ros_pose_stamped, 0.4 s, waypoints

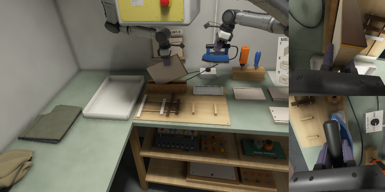R 313 -200 298, -7 34 -94, 98 21 0, 25. L 255 76 207, 2 -8 -100, -98 -22 0, 18. Base. Camera -798 -334 778, 70 41 -58, 42 -90 -13
right_pose: {position: {x: 0.3135, y: -0.1997, z: 0.2979}, orientation: {x: -0.617, y: -0.767, z: -0.109, w: 0.137}}
right_gripper: {position: 0.0248}
left_pose: {position: {x: 0.2554, y: 0.0760, z: 0.2072}, orientation: {x: 0.779, y: -0.625, z: 0.032, w: 0.027}}
left_gripper: {position: 0.0179}
base: {forward: 0.0000, left: 0.0000, turn_left: 0.000}

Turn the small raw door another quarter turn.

right_pose: {position: {x: 0.3143, y: -0.1998, z: 0.3001}, orientation: {x: -0.617, y: -0.767, z: -0.110, w: 0.136}}
right_gripper: {position: 0.0000}
left_pose: {position: {x: 0.2578, y: 0.0661, z: 0.1952}, orientation: {x: 0.775, y: -0.623, z: -0.082, w: -0.065}}
left_gripper: {position: 0.0000}
base: {forward: -0.0001, left: 0.0000, turn_left: 0.000}
